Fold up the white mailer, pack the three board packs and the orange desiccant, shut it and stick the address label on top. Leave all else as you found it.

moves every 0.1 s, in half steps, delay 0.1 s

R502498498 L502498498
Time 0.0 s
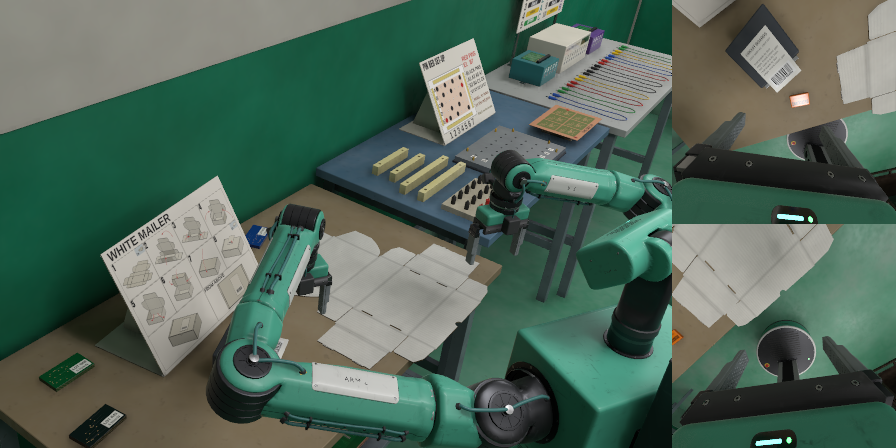C532 R608726595500600500591501542110e697694615 L500740545500600499591500542110e484698455

R502496498 L502494498
R504490498e500492500 L502488498e500488504
R504480498e500482500 L504478500e500478504
R504470500e498472500 L504468500e499470506
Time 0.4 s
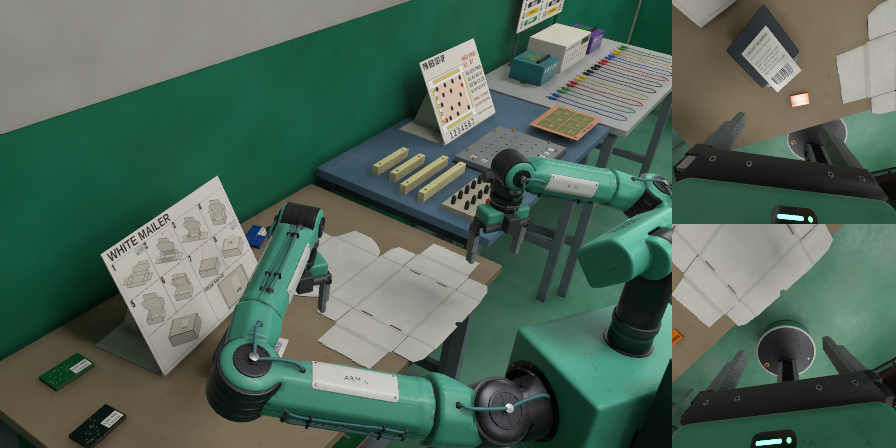C532 R608725595500600499591501542110e696694615 L500738545500600499591500542110e484697455

R502462500e498466502 L504462498e500464504
R502452498e498458500 L502454498e500456504
R502446498e496456500 L502446498e502454504
R502452498e498460500 L502450498e499458506
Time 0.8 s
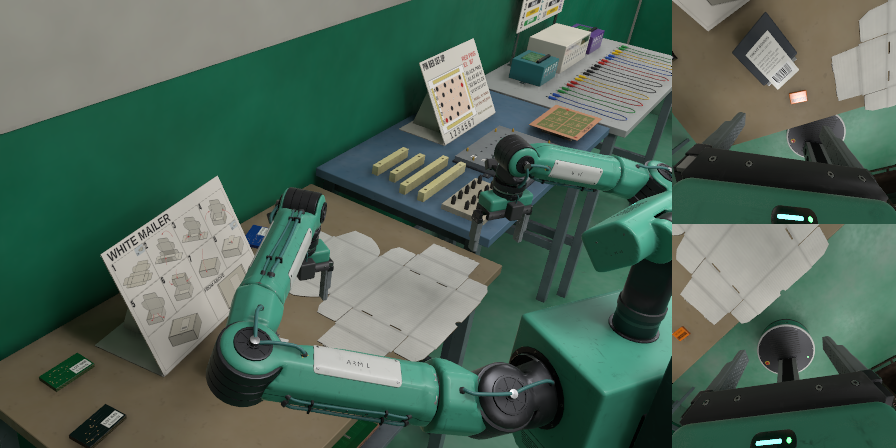C532 R608716595500600499591501542110e696686615 L500729545500600499591500542110e484689455

R504456498e498460500 L504454498e499458506
R504456500e498460500 L504456500e500456504
R502460500e498462502 L502458500e500458504
R502460498e498462502 L502458498e500458504
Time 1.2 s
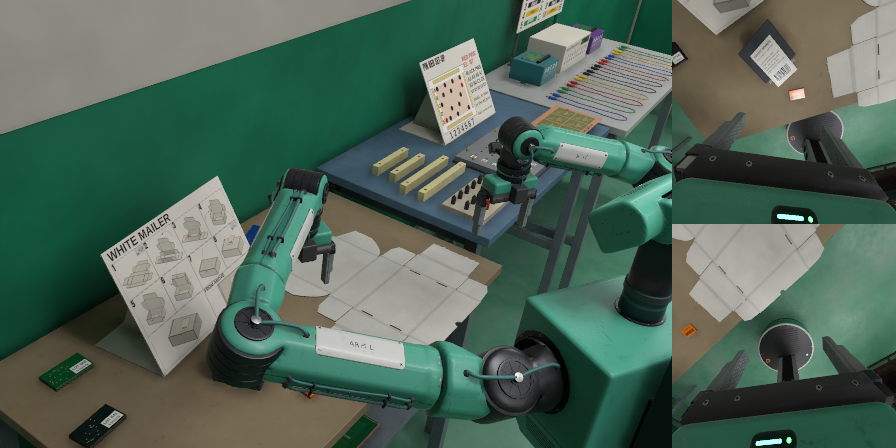C532 R608706595500600499591501542110e696676615 L500720545500600499591500542110e484680455

R502458498e498460500 L502456498e500456504
R504456498e500462500 L504458498e500458504
R504456498e498462500 L504458498e500460504
R504458498e498462500 L502456498e500460504
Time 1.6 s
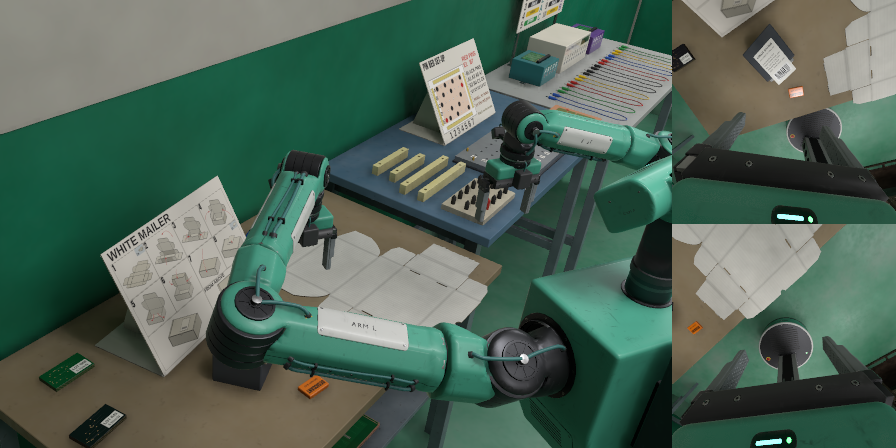C532 R608697595500600499591501542110e696667615 L500711545500600499591500542110e484671455

R502460498e498462500 L502458498e500460504
R502462498e498466502 L504462498e500460504
R502458498e498462502 L504458498e499458506
R504458498e500460500 L502454500e499456506
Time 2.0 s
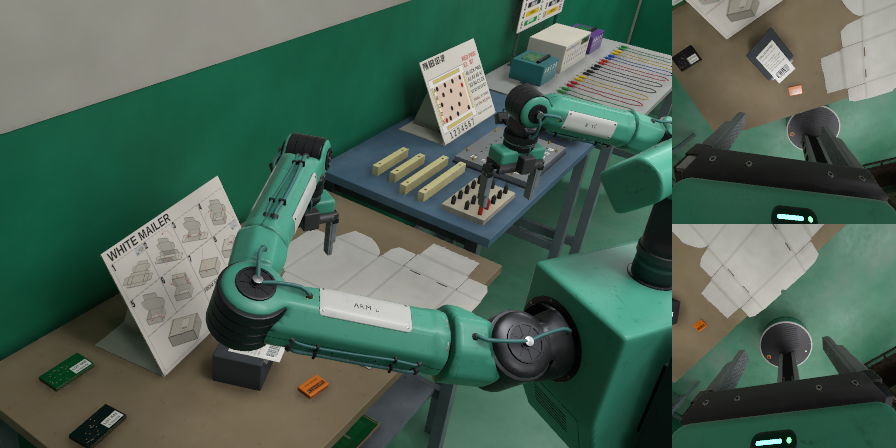C532 R608689595500600499591501542110e696659615 L500702545500600499591500542110e484663455

R504460498e500462500 L502458498e500458504
R504460498e498464500 L504460498e500460504
R502458500e498464500 L504460498e499460506
R502458500e498462500 L502458500e499460506
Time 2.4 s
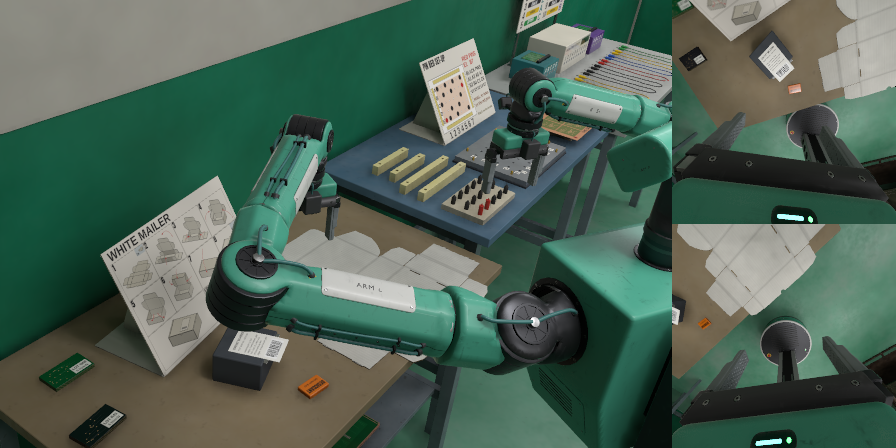C532 R608680595500600499591501542110e696650615 L500694545500600499591500542110e484654455

R504462498e500464502 L502460498e500460504
R504458498e500462502 L504456498e500456504
R504456498e498458500 L504454498e500454504
R504458498e498460500 L504456498e499456506
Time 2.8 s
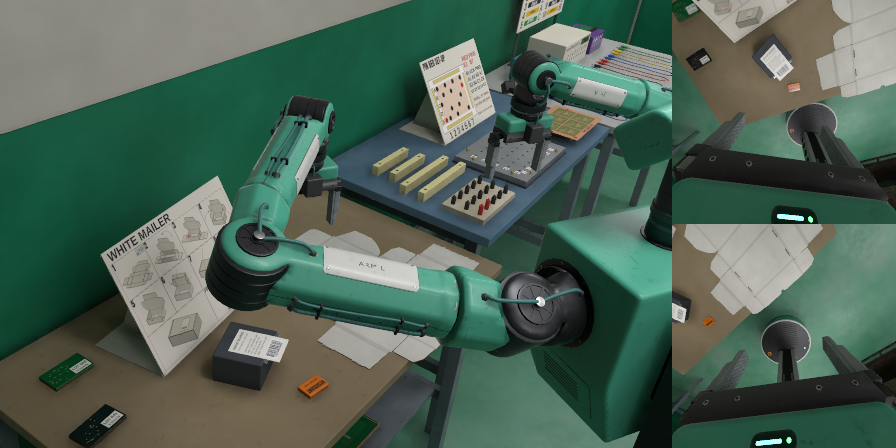C532 R608671595500600499591501542110e696642615 L500685545500600499591500542110e484645455

R502462498e498464502 L504462498e500458504
R502472498e500468502 L502472498e500462504
R504482498e500480502 L502482498e500476504
hold
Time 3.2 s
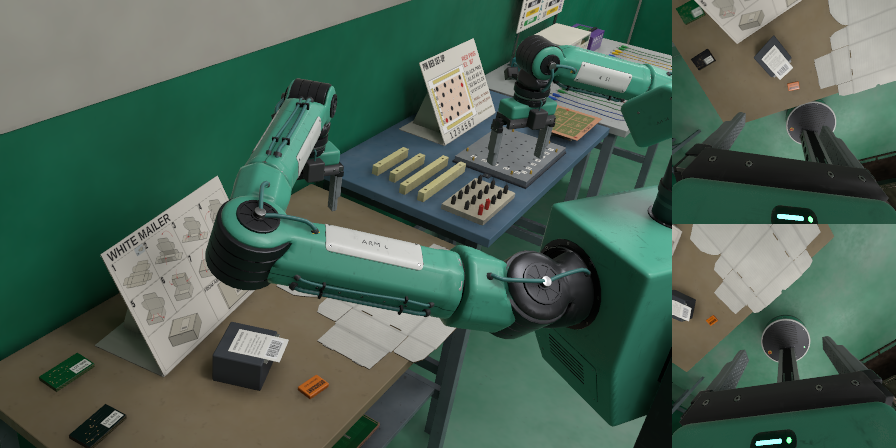C532 R608665595500600500591501542110e696633615 L500678545500600499591500542110e484636455

hold
hold
R502496498
L504494498
hold
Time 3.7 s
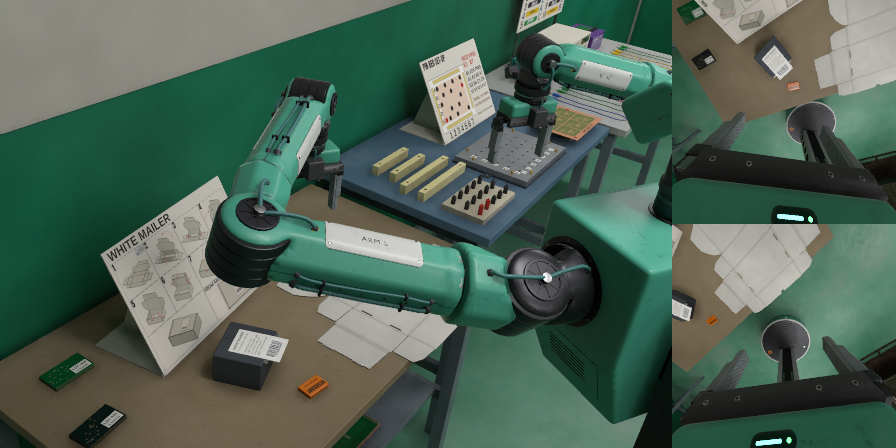C532 R608664595500600499591501542110e697632615 L500678545500600499591500542110e484635455

B502496504
B507488511
B513479520
B518470528
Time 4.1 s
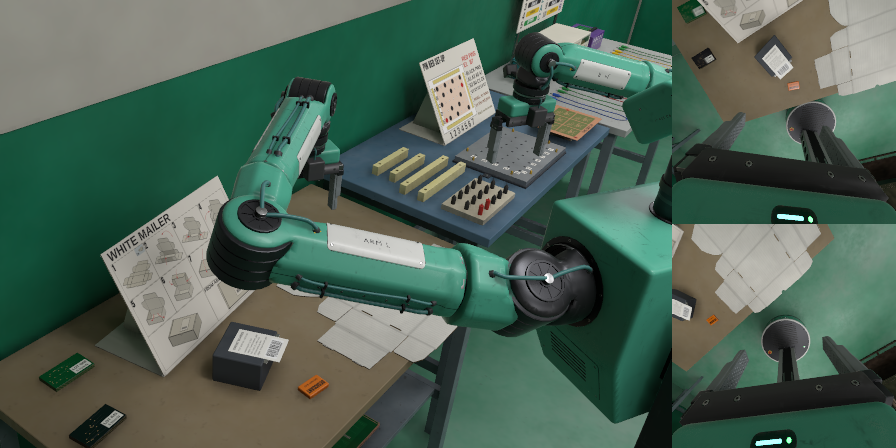C532 R607664596500600500590500543110e696632618 L500677544501600500590500543110e486635455

B523462536
B528456543
B532451548
B534447551
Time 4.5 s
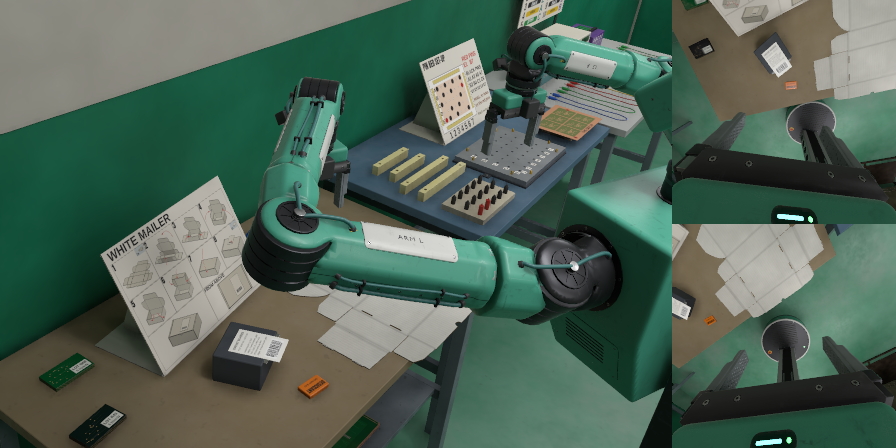C532 R605664608500600499585501552110e691632638 L504677545500600499585500553110e498635454

B535445554
L502498498 B537443556
B537443555
B535445553
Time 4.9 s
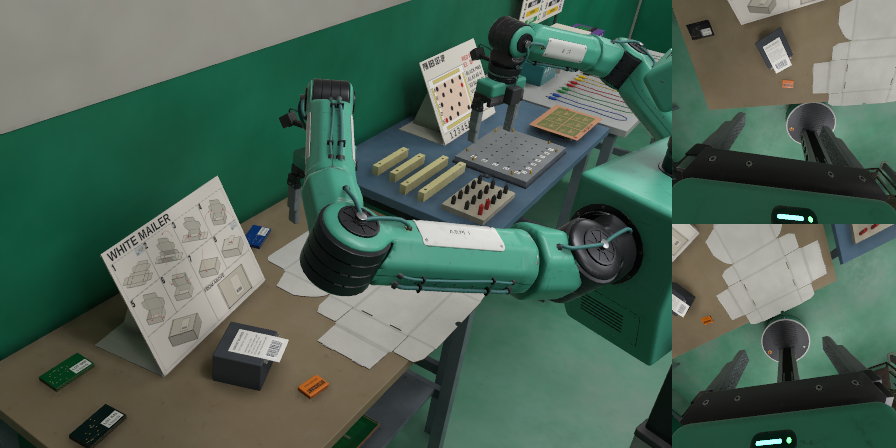C532 R598664623500600499576501565110e678632667 L509677546501600499576500566110e518635454

B532450549
B529454545
B526459539
B520467532
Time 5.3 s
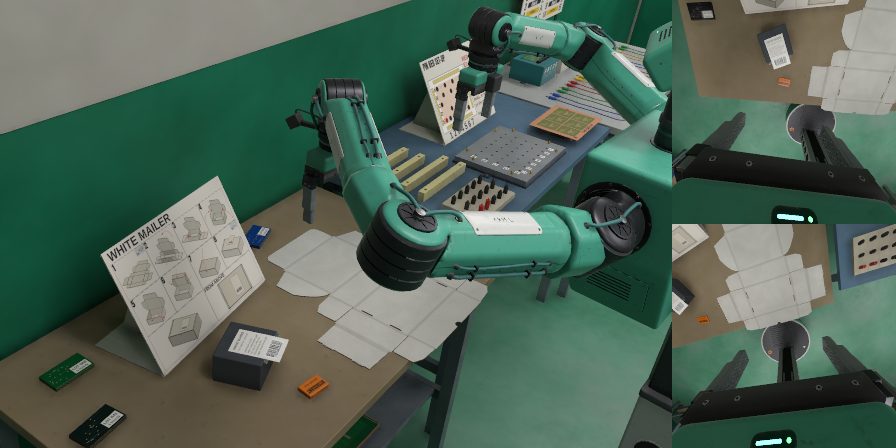C532 R591664638500600499565501576110e663632693 L514677548501600499565500576110e536635458

B515476524
B510484516
B504493507
hold
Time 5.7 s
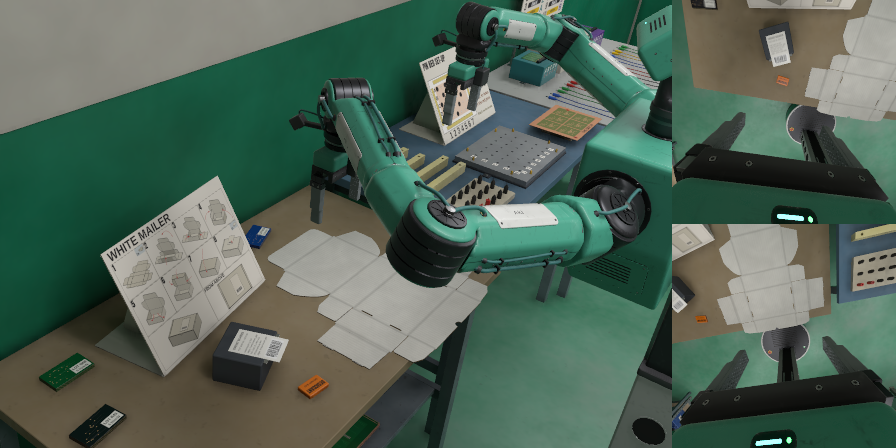C532 R586664645500600499559501581110e653632705 L516677549501600499559500581110e545635461

hold
hold
hold
hold
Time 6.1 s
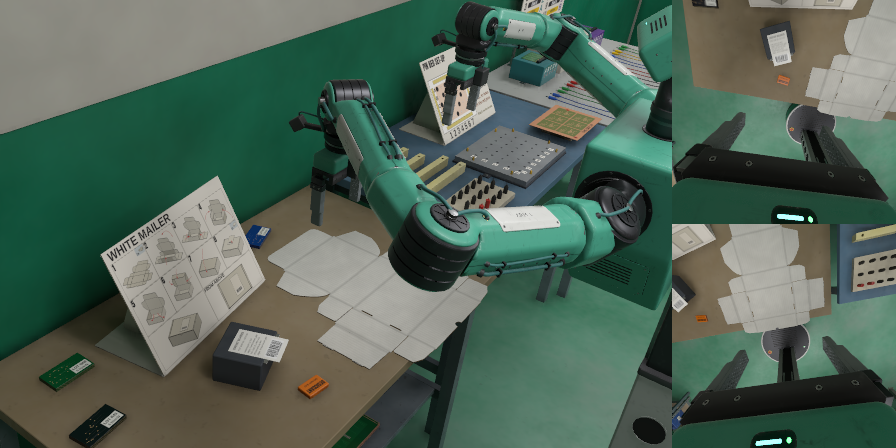C532 R585664643500600500559500581110e653632705 L516677547501600500559500581110e546635461

hold
hold
hold
hold
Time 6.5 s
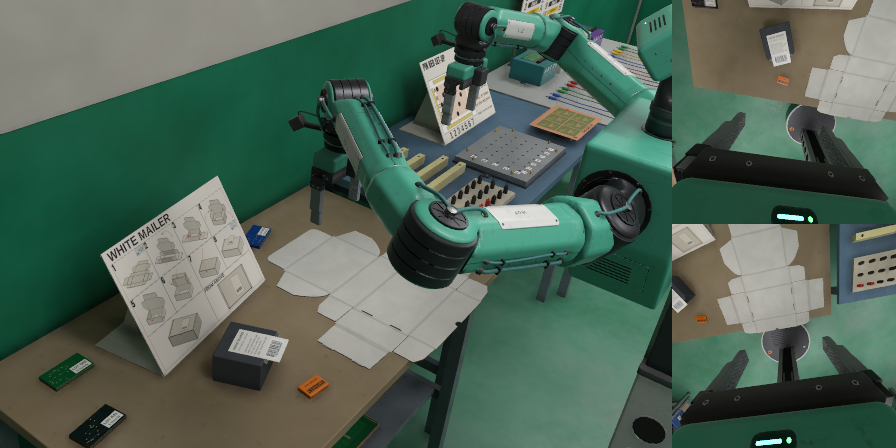C532 R585664644500600499559501581110e653632705 L516677548501600499559500581110e546635461

hold
R504500500498500500500
R503502492494502499500
R502506482490502501500
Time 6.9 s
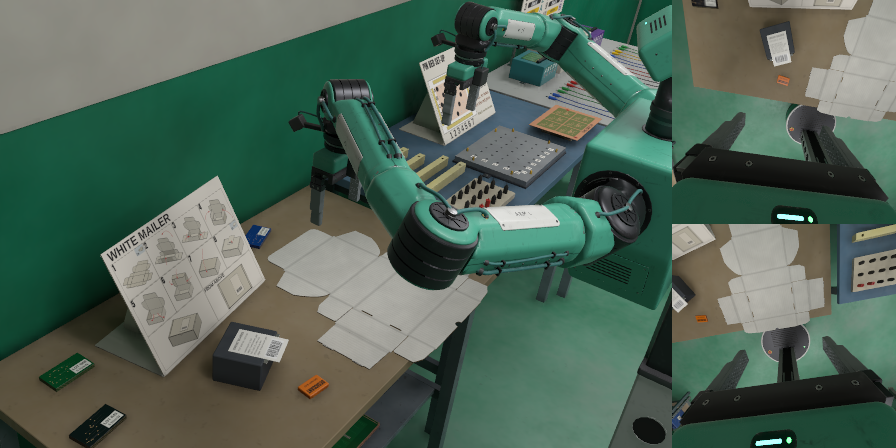C532 R585664644500600499559501581110e653632705 L516677548501600499559500581110e546635461

R502510470484504500500e496514502
R501512460478506499500e496514502
R500512450472508499500e498518504
R501512440466510498500e496526504
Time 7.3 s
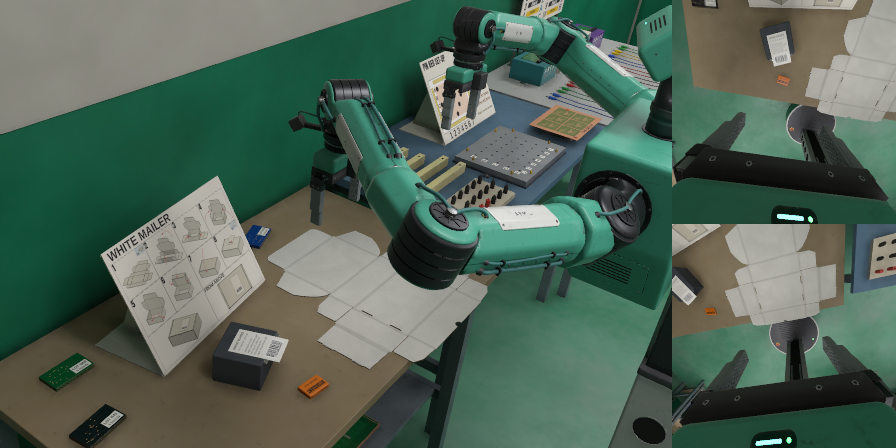C532 R585666638500599487561510579110e652635705 L516677548501600499559500581110e546635461

R500510432460512495500e494532503
R501504424453516492500e494536503
R500496417449520490500e494538503
R498486413443524487500e494544503
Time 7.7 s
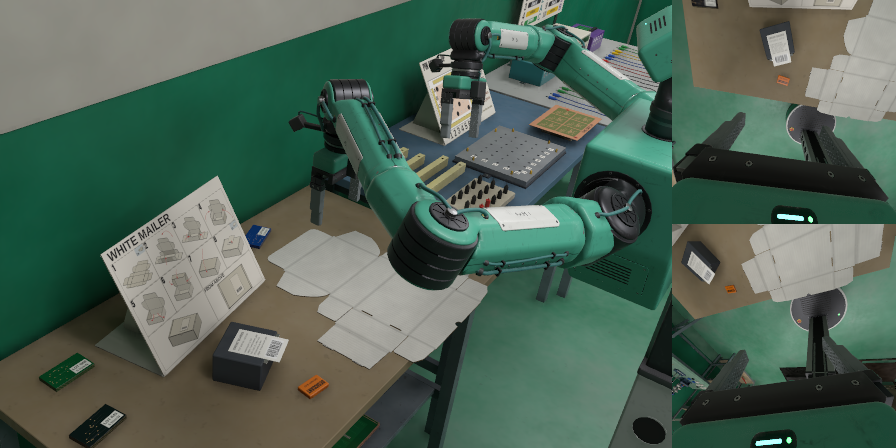C532 R584668623501591459569529567110e651640706 L516677548501600499559500581110e546636461

R496476411440528481500e494548503
R492466416436530476500e494550501
R485454422431534470500e496556502
R477444435430538464500e498560502
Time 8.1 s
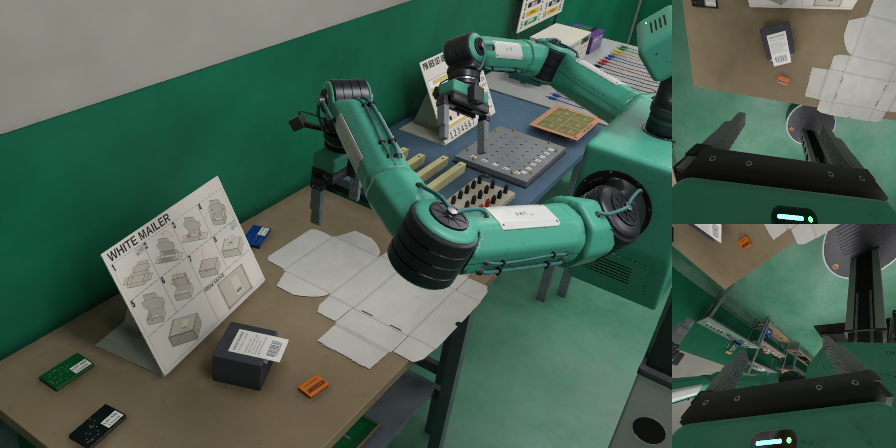C532 R582664604500565424584541536110e650649706 L516677548501600499559500581110e546635461

R468436448427540457500e502560502
R458434465425542451500e500562498
R445440485426544445500e504566498
R433450506425546437500e503570494
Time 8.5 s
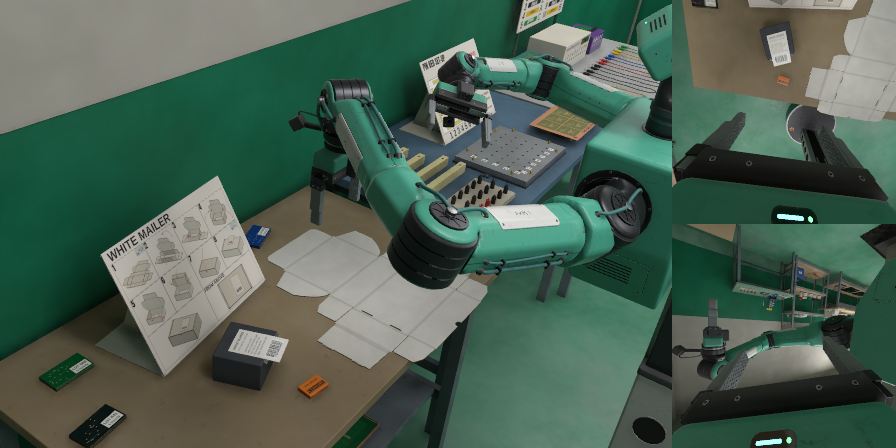C532 R575651593488520403598518492110e650661706 L516677548501600499559500581110e546635461

R422466527426546431500e507570495
R416488543426544427500e505568491
R415516554427544423500e507568489
R419550557431544419500
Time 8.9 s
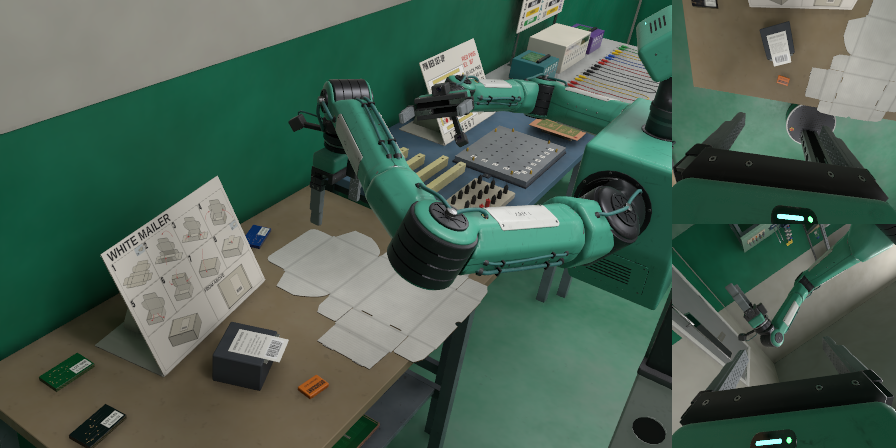C532 R558644598456482412584457467110e651674706 L516677548501600499559500581110e546635461

R427582556438542414500
R444610548442538415500
R463634538448538413500
R485654526452538412500
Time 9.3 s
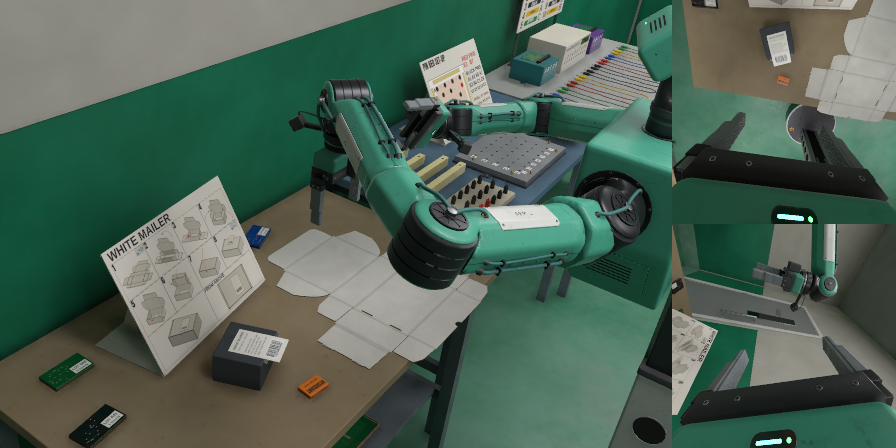C532 R541661609422485440531406483110e653686703 L516677548501600499559500581110e546635461

R508664515460536415500
R532670506468534416500
R552666500475532419500
R573660497479532421500
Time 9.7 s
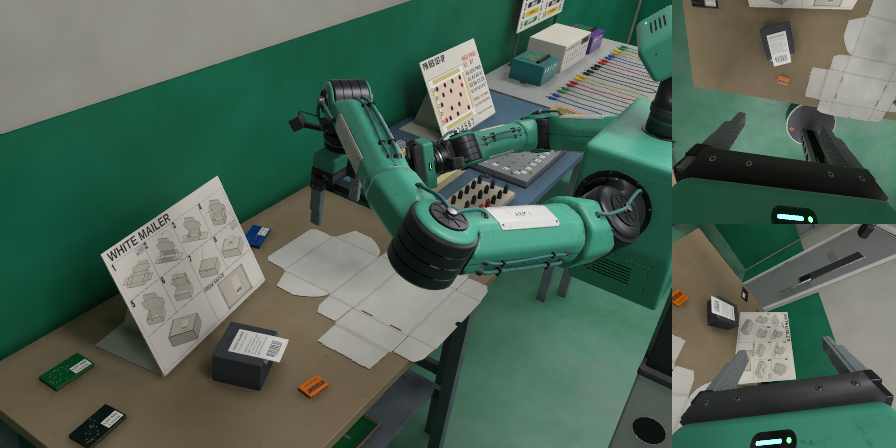C532 R542696613411526462467407514110e655695701 L516677548501600499559500581110e546635461

R589652496485532424500e501526488
R601634496492530429500e499518490
R609620497498528433500
R613602497501524438500
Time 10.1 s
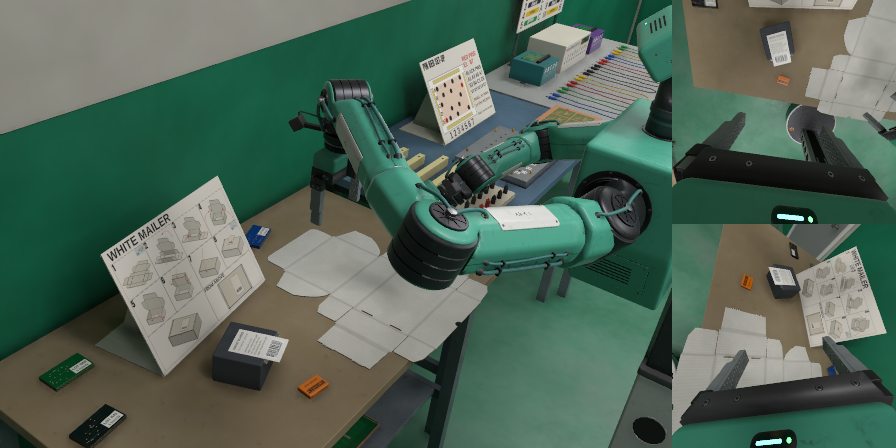C532 R559729612431568475429441537110e656701698 L516677548501600499559500581110e546635461

R615586499505522442500
R613570501506520446500
R604554502510516453500
R596542503511512457500
